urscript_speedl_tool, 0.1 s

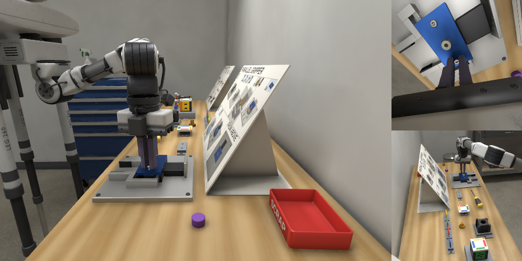R -109 209 465, 0 100 0, 96 0 -28, 9. Base. Camera 1065, 0 28 96, 100 1 0

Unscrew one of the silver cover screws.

speedl(in_tool([0.016, 0.008, 0.002, -0.02, 0.04, -0.07]), a=5)
rq_move(255)
set_base([0.000, 0.000, 0.00])
